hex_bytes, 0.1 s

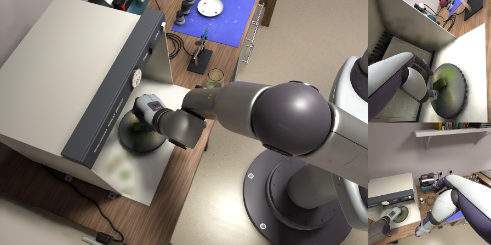R 134 330 539, -41 82 -40, -62 8 78, 106, tips 16 -12 136, 28 115 137, 6 116 138, -18 116 134. L -153 762 368, -45 90 -1, 37 17 -91, 21, tips 16 -20 137, 25 -82 138, 5 -33 88, -11 -29 78. Camera 833, -4 90 43, 100 5 0

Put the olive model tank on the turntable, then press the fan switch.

80080080080080080000080080080080080080080080080080080080083A83274A89F7C57789378078478018067B28018007F283A8017ED814
